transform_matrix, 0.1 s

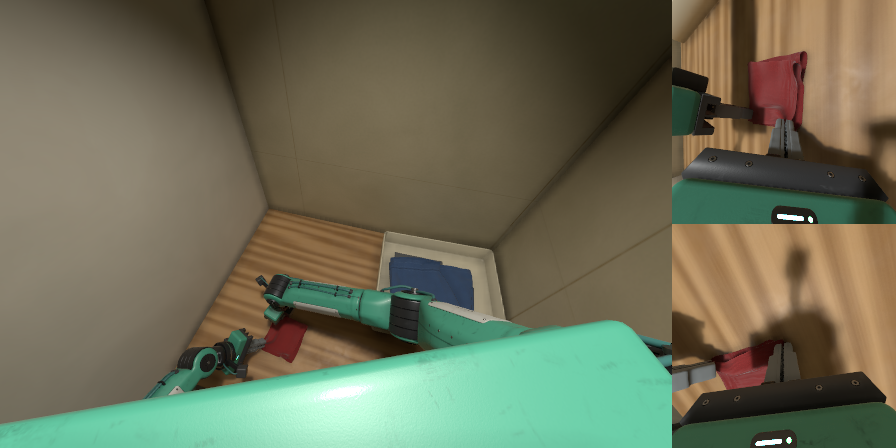R 450 133 15, 2 14 -99, 79 -61 -7, 2. L 362 198 32, 31 -56 -77, -63 49 -61, 2. Base. Head -9 52. Camera 128 -9 906, 61 -9 -79, -15 -99 0
right matrix: 0.616 0.788 0.017 0.450 0.779 -0.612 0.136 0.133 0.117 -0.071 -0.991 0.015; gripper: 0.002
left matrix: -0.711 -0.630 0.311 0.362 -0.674 0.485 -0.557 0.198 0.201 -0.606 -0.770 0.032; gripper: 0.002
base: 0.000 0.000 0.000
head: -0.151 0.902

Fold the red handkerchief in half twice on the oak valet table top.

right matrix: 0.616 0.788 0.017 0.450 0.779 -0.612 0.136 0.134 0.117 -0.070 -0.991 0.014; gripper: 0.006
left matrix: -0.701 -0.646 0.301 0.361 -0.686 0.496 -0.532 0.197 0.194 -0.580 -0.791 0.028; gripper: 0.003
head: -0.149 0.905
